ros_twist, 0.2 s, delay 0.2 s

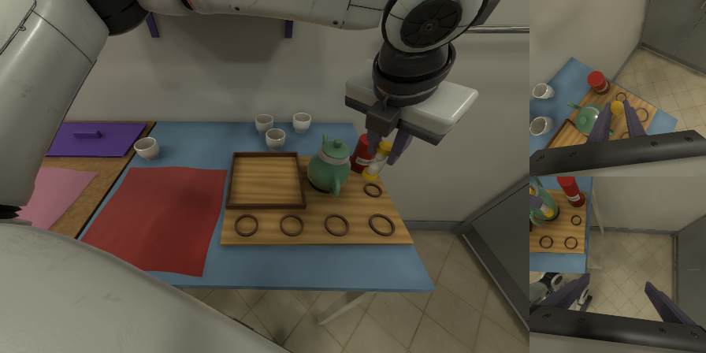R 395 -339 959, 24 7 -97, 30 -95 0, 128. L 496 -55 941, 43 -21 -88, -44 -90 0, 27. Base. Camera 142 32 1186, 62 27 -74, 41 -91 0

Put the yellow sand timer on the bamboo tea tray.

right_twist: {linear: {x: 0.000, y: 0.000, z: 0.000}, angular: {x: 0.00, y: 0.00, z: 0.00}}
right_gripper: {position: 0.128}
left_twist: {linear: {x: 0.053, y: -0.040, z: -0.138}, angular: {x: 0.00, y: 0.00, z: 0.00}}
left_gripper: {position: 0.018}
cmd_vel: {linear: {x: 0.000, y: 0.000}, angular: {z: 0.00}}
